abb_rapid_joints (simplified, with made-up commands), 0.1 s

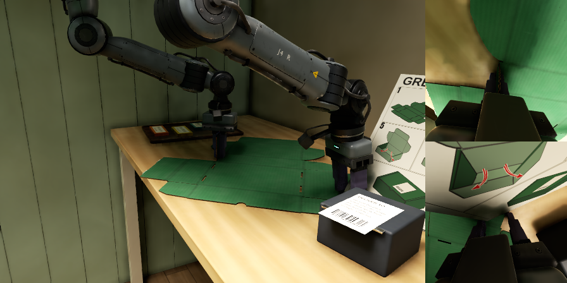R joints 15 5 -7 57 -7 -62 24, 523 -253 23, 17 -4 -99, -21 -98 0, 50. L joints 0 -2 -20 74 7 -75 62, 389 113 21, 0 0 -100, 74 -67 0, 6. Torso joints 631. Base. Camera -31 -716 322, 41 87 -28, 90 -43 0
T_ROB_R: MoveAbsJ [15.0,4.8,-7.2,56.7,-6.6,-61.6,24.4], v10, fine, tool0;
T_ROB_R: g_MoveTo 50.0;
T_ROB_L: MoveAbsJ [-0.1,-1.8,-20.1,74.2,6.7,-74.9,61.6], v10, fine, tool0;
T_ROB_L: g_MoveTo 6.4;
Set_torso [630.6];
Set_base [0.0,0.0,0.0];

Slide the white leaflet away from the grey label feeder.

T_ROB_R: MoveAbsJ [15.0,4.9,-7.1,56.8,-6.7,-61.5,24.4], v10, fine, tool0;
T_ROB_L: MoveAbsJ [-0.3,-1.6,-19.8,74.5,6.5,-75.0,61.4], v30, fine, tool0;
T_ROB_L: g_MoveTo 0.0;
Set_base [0.0,0.1,0.0];
